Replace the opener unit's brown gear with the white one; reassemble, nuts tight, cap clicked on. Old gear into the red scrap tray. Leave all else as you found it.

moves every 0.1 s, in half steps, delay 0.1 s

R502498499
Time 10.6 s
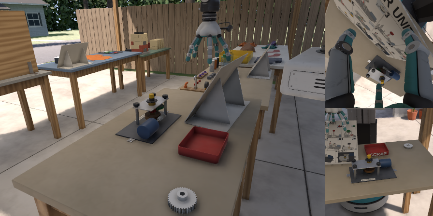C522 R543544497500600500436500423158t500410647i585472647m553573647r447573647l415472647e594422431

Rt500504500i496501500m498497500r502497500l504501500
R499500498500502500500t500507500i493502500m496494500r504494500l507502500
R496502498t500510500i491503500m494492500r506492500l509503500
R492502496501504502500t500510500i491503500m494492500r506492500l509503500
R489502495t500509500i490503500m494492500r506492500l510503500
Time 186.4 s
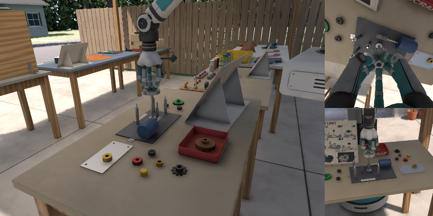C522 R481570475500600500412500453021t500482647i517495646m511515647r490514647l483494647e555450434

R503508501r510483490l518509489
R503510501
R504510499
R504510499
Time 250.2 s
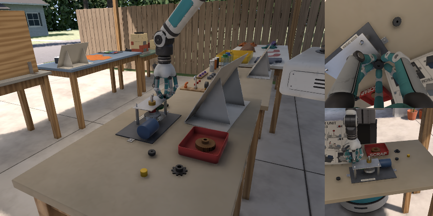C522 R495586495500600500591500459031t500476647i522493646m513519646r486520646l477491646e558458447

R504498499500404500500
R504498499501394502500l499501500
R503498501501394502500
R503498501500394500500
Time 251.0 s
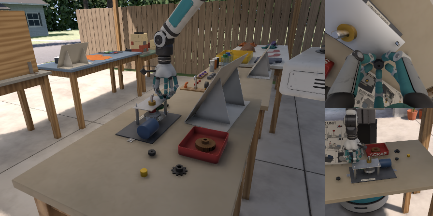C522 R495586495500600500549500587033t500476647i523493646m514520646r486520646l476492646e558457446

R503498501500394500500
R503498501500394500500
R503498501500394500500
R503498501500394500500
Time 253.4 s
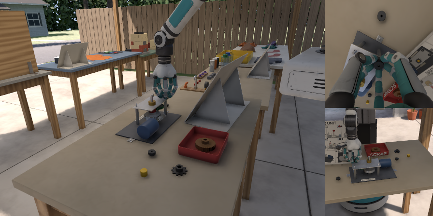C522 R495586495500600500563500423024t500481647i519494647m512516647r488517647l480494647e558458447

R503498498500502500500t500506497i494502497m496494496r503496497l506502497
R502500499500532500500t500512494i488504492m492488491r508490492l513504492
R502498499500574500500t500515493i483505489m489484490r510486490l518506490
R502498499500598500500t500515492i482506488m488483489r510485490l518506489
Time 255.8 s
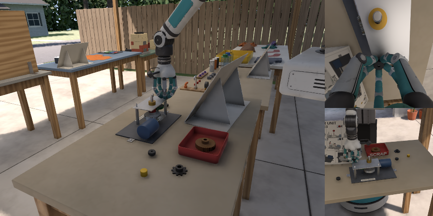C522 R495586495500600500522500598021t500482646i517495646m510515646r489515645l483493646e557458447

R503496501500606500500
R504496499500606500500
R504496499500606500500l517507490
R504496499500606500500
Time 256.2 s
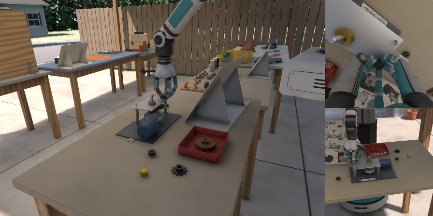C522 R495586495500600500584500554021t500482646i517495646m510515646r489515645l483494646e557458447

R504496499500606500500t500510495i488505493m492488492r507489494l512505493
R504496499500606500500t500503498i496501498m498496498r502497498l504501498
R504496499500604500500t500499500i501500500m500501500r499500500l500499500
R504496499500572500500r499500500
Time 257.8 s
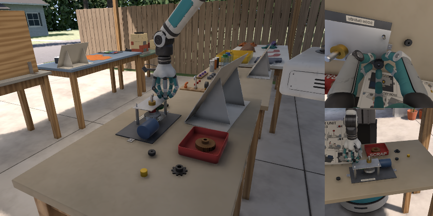C522 R496586495500600500586500550034t500475647i523493646m514520646r485520646l476492646e557458446

R503498501500394500500
R503498501498394501500
R502498499498394501500
R503498501500394500500
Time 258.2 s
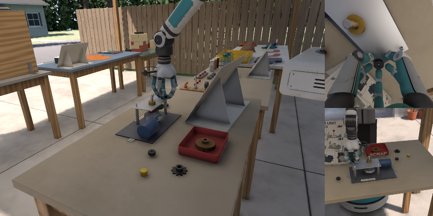C522 R495586495500600500526500597034t500475647i524493646m514520646r485520647l476492646e558458447

R503498501500394500500
R503498501500394500500
R503498501500394500500
R503498498500394500500
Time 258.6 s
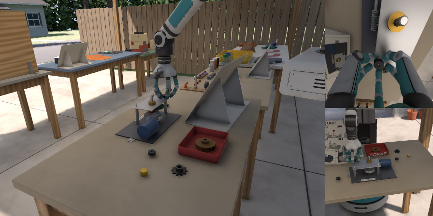C522 R495586495500600500450500587034t500475647i524493646m514520646r485520647l476492646e557458447

R502498499500396500500
R503498501500396500500
R503498501500394500500
R503498501500394500500
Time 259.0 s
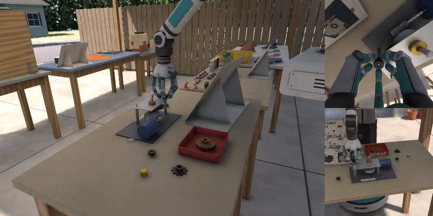C522 R495586495500600500404500527034t500475647i524493646m514520646r485520647l476492646e557458447

R503496501500394500500
R503498501500394500500
R504498499500394500500
R504498499500394500500
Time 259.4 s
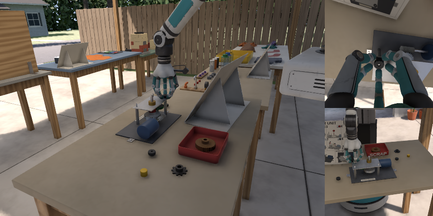C522 R495586495500600500413500451034t500475647i524493646m514520646r485520647l476492646e557458447

R503498501500394500500
R503498501500394500500
R502498499500394500500
R502498499500394500500
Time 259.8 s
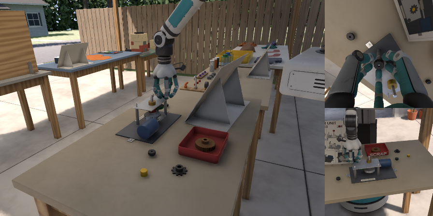C522 R496586495500600500472500404034t500475647i524493646m514520646r485520647l476492646e557458446

R503498501500394500500t500504499i498500500m499498500r502498499l502501500
R503498501498394501500t500506499i495501500m497496500r503496499l504502500
R503498501498402501500t500506500r503496500
R503498501501438502500t500504500i495502500m497496500r503497500l504501500
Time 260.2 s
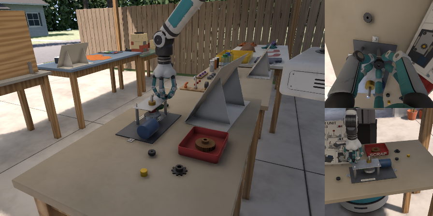C522 R495586495500600500547500412028t500479646i522493647m513518647r487518646l479493646e557458447

R503498501501476502500i495502500m497496500r503497500l504501500
Rt500499500i495502500m500499500r501500500l504501500
Rt500502499i498501499m499498499r501499499l501501499
R503498501500508500500t500507497i491503495m495492495r505493496l508503496
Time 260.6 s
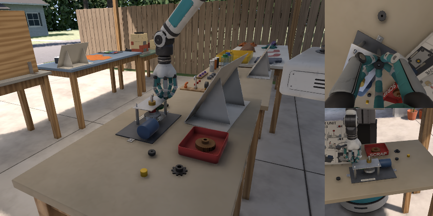C522 R495586495500600500563500422025t500480647i519494648m512517647r488517647l481494647e558458447

R504498499500544500500t500512494i484505490m490486491r510486491l515505491
R503498498500582500500t500514492i480506487m488482487r512483488l519506488
R502498499500602500500m488484489
R502496499500606500500i482507489l518506490
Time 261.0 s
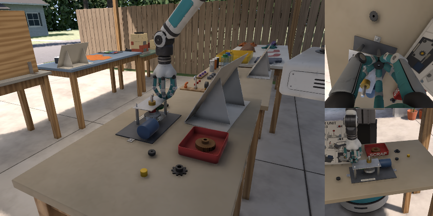C522 R496586495500600500528500404021t500482646i517493646m511515646r489515646l482494646e557458447

R503496501500606500500i483508489r511484490l517506490
R503496501500606500500
R503496501498606501500
R502496499498606501500
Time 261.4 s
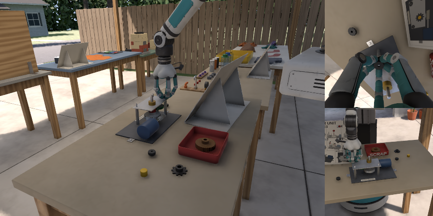C522 R496586495500600500452500412021t500482646i517494646m510515646r489516646l482494646e558458447

R502496499500606500500
R502496499500606500500
R502496499500606500500
R503496501500606500500
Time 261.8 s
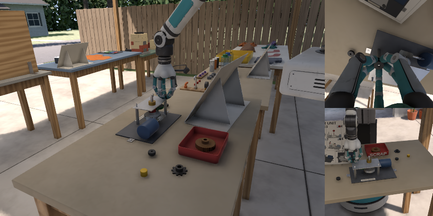C522 R496586495500600500404500471021t500482646i517494646m510515646r489515646l482494646e558458447

R501496502500606500500
R501496502500606500500i483508490m489483489r510483489
R503496501500606500500
R503496501500606500500
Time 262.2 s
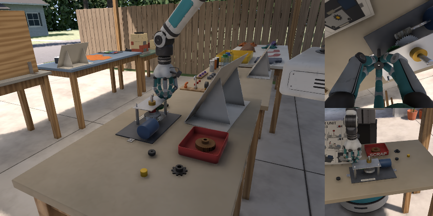C522 R496586495500600500412500547021t500482646i517494646m511515646r489515646l482494646e557458447

R503496501500606500500
R503496501500606500500
R503496501501606502500
R503496501501608502500
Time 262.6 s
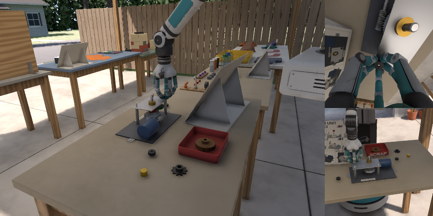C522 R495586495500600500470500595021t500482646i517494646m511515646r489515646l482494646e557458446

R503496501498608501500
R503496501498606501500
R503496501500606500500
R503496501500606500500
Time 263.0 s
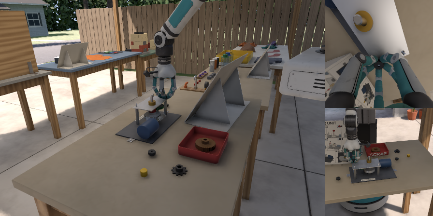C522 R495586495500600500546500589021t500482646i517494646m511515646r489515646l482494646e557458447

R503496501500606500500
R503496501500606500500
R504496499500606500500
R504496499500606500500t500508496i490505495m494490494r506490494l510504495
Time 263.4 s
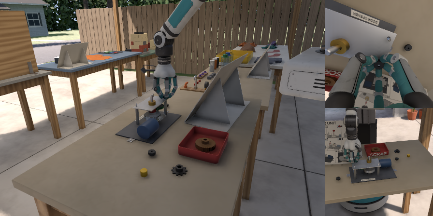C522 R495586495500600500595500530021t500482646i517494646m511515646r489515646l482494646e557458447

R504496499500606500500t500501500i499501500m499499500r501499500l501500500
R503496501500596500500t500499500i501500500m500501500r500501500l499500500
R503496501500558500500m500501500r499501500
R503498501500520500500t500500499i500500499l500500499
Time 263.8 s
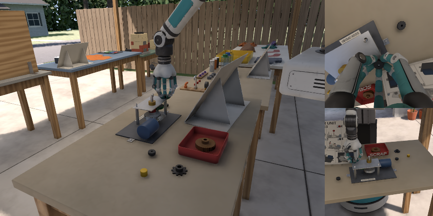C522 R495586495500600500592500461024t500480647i519493647m512516647r488517647l481493647e557458447

Rt500499499i501500499m500501499r499500499l499499499
Rt500496499i504499499m502503499r497503499l496498499
Rm503504499
R503496498501488502500t500497500r498502500l498499500
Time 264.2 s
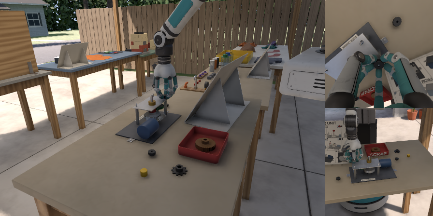C522 R495586495500600500591500458029t500478646i521493646m513518646r487518646l479492645e557458447

R503498498501448502500t500499501l499500501
R503498501500412500500t500499501i501500501m501500501
R503498501500396500500
R503498501500394500500
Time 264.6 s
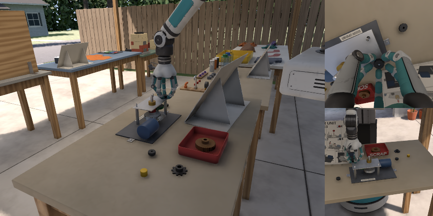C522 R495586495500600500600500500034t500476646i523492646m515520646r485520646l477492646e558457446

R503498501500394500500
R503498501500394500500l499500500
R503498501500394500500
R503498501500394500500
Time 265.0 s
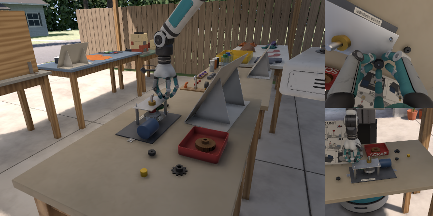C522 R495586495500600500571500571034t500476647i524492647m515520647r485520646l477492646e558458446

R503498501500396500500
R503498501500396500500
R503498501500394500500
R503498501500394500500
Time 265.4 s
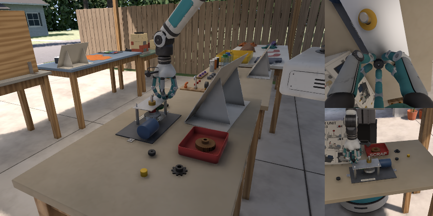C522 R495586495500600500501500600034t500475647i524492647m515520647r485520646l476492646e558458446

R503498501500394500500
R504498499500394500500
R503498498500394500500
R502498499500394500500
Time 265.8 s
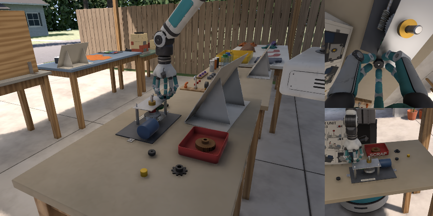C522 R496586495500600500430500572034t500475647i524492647m515520647r485520646l476492646e558457447

R503498501500394500500
R503498501500394500500
R503498501500394500500
R503498501500394500500
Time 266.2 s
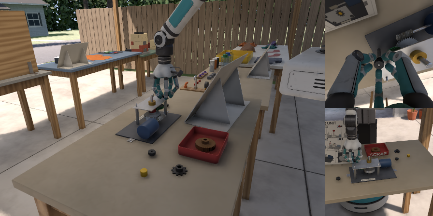C522 R495586495500600500400500502034t500475647i524492647m515520647r485520646l476492646e558458447

R503498501500394500500
R503498501500394500500
R502498499500394500500
R502498499501394502500
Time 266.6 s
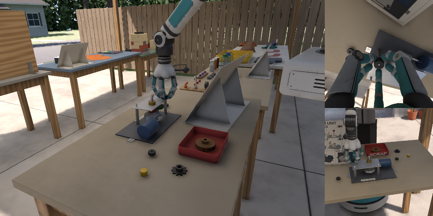C522 R496586495500600500428500431034t500475647i524492647m515520647r485520646l476492646e557458447

R503496501501394502500
R504496499500394500500
R503498501500394500500i499500500m499499500r500501500
R503498501500394500500t500504500i496501500m497497500r502498500l503501500
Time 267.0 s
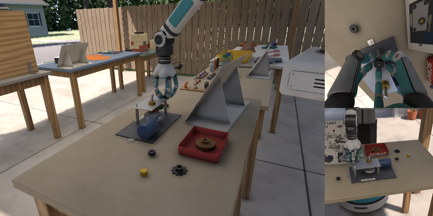C522 R496586495500600500497500400034t500475647i524492647m515520647r485520646l476492646e558458447

R503498501501394502500t500505500i495502499m496496499r503497500l504502500
R503498501501410502500t500505500i494502499m496495499
R503498501500450500500t500505500i495502500m497496500r503496500l504502500
Rt500505500i500499500m501500500r502496500l504501500
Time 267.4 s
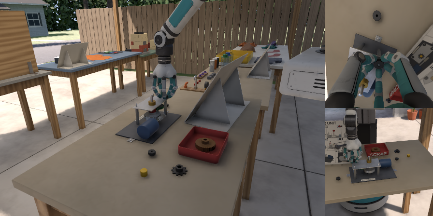C522 R496586495500600500561500421025t500480647i519494647m511517647r488518646l479494646e558458447

R502498499t500500499i501499500m501500500r501498500l505501500
Rt500505497i493502496m496493496r503495497l506502497
Rt500509495i486505493m491487493r507490494l511503494
R504498499500504500500t500511495i484506492m490486492r508489493l512504493
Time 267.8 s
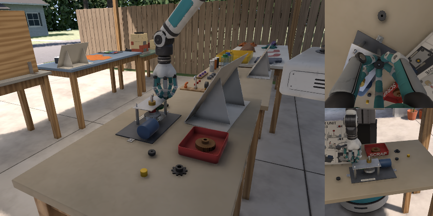C522 R495586495500600500563500422023t500481647i519494647m511516647r489516646l482494647e557458447

R503498501500536500500m491487492
R503498501500576500500l512504493
R503498501500600500500t500510495r508489493
R502498499500606500500t500512494i484506491m491486491r509487492l514505492
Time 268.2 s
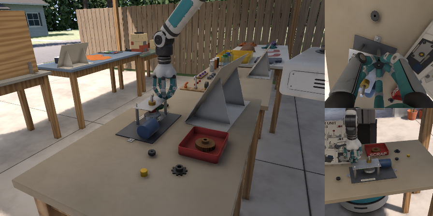C522 R496586495500600500531500405021t500482646i518494646m510515646r489516646l482494646e557458447

R502498499500608500500t500513493i482507489m489484489r510485490l516506490
R502498499500608500500t500514492i481507488m489483488r510485489l517506489
R503498501500608500500
R503496501500608500500
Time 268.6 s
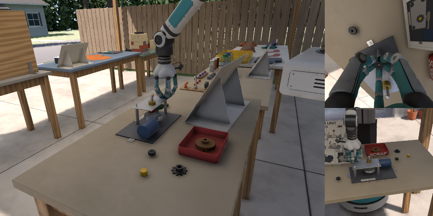C522 R496586495500600500454500411021t500482646i517494646m510515646r490515646l482494646e557458447

R503496501501606502500i481508489l516506490
R502496499501606502500
R502496499500608500500
R503496501498608501500
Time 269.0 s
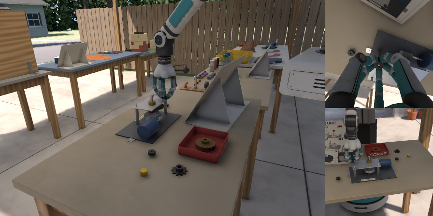C522 R496586495500600500405500470021t500482646i517494646m510515646r489516646l482494646e557458446

R503496501500606500500
R503496501500606500500
R503496501500608500500
R503496501501608502500
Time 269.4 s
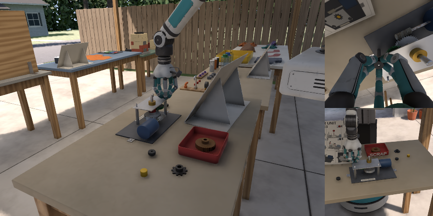C522 R496586495500600500411500546021t500482646i517494646m510515646r489516646l482494646e557458447

R503496501501606502500
R503496501500606500500
R503496501500608500500
R503496501500608500500
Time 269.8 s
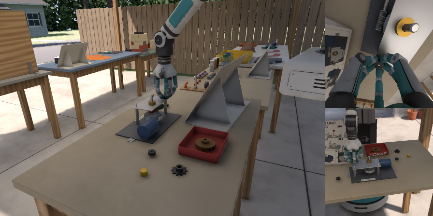C522 R495586495500600500470500595021t500482646i517494646m510515646r489516646l482494646e557458446

R503496501500608500500
R503496501500608500500i482509489
R503496501500606500500
R503496501501576502500
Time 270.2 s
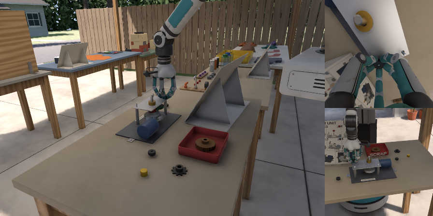C522 R495586495500600500547500588021t500482646i517495646m511515646r490516646l482495646e557458447

R503496501501534502500t501511494i484508490m490486491r507486492l514504492
Rt501510495i486507492m491488492r505488493l512503493
Rt501511494i484508490m489486490r506486492l514503492
Rt501513493i482508489m488484489r508484491l517504491
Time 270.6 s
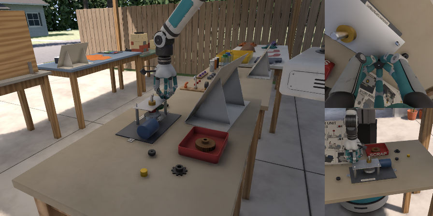C522 R495586495500600500567500575021t500482646i517495646m511515646r490516646l482495646e558457446

R503496501500512500500t501514492i481509488m487484488r508483489l517504490
R503496501500528500500t501514492
R503496501500536500500t501514492
R503496501500540500500t501513493r508483490
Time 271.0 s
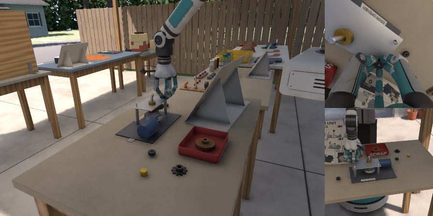C522 R495586495500600500577500563021t500482646i517495646m511515646r490516646l482495646e557458446

R503496501498540501500
R503496501498540501500
R503496501500540500500t501514492i482509488l517503490
R503496501500540500500
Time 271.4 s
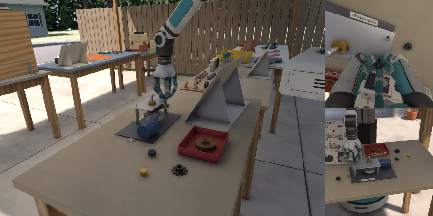C522 R495586495500600500592500538021t500482646i517494646m512514646r491517646l482496646e558458447

R503496501500540500500
R503496501500540500500t501514493m485486489r506482490l517500491
R504496499500540500500t501514492i483512488m483487488
R504496499500540500500t501514493i484514489r505481490l519497491
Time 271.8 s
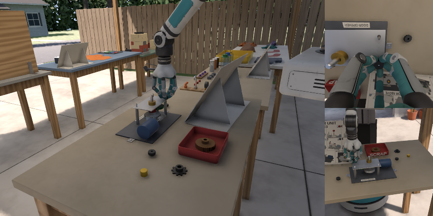C522 R495586495500600500599500511021t500482646i516492646m513512646r491517646l481498645e558458447

R504496499500540500500
R504496499500540500500t501514492i485515489m481489488r504480489l520495490
R504496499500534500500t501514493i486516489m481490489l520494490
R503496498500524500500t501514492
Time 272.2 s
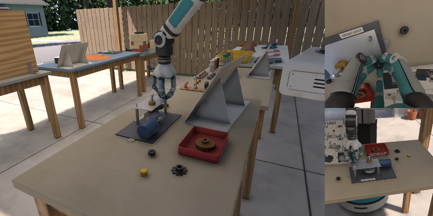C522 R495586495500600500599500484021t500482646i516492646m513512646r491517646l481498646e558458447

R503496498500516500500t501514492i486517488m480491488l521493489
R503496498500514500500t501514492m479491488r503480489l521492489
R503496498500514500500t501514492
R503496498498516501500t501514492l521492489
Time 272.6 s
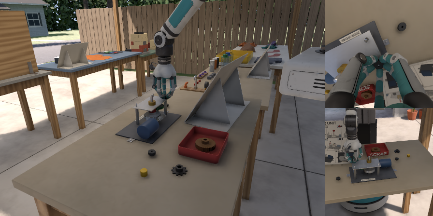C522 R495586495500600501597500474021t500482646i516494646m513513646r490516646l481496646e558457446

R503496498498516501500t501514492i486516489m478492488
R503498501500498500500t501514492r504480490
Rt501514492
Rt501514492
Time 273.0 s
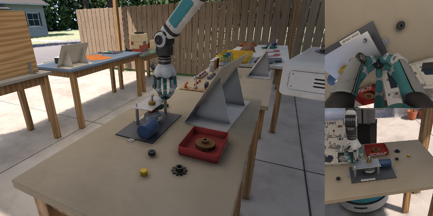C522 R495586495500600500597500474021t500482646i517496646m512513646r489516646l481495646e558458447

Rt502514492
Rt502514492i485513489
Rt501512493i487510491m482492490r505484491l519495490
Rt501505498i495505497m493496497r502493497l508499497
Rt500499500i500501500m500501500r500500501l500499500
Ri501500500r499500500
Rm499501500r499500500l500499500
Rt500499499i501501499m499501499r499500499l499499499
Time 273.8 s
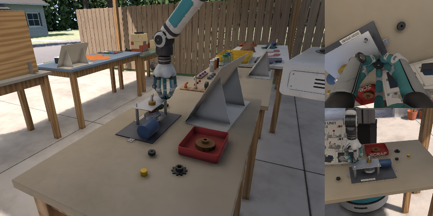C522 R495586495500600500596500473024t500480647i518495647m514514647r488517647l480495647e558458447

Rt500498499i502500499m500502499r498501499l498499499
Rt500495500i505499500m501505500r497504500l495497500
Ri506498500m502506500r497504500
Ri504498501m501504501r498502501l498498501
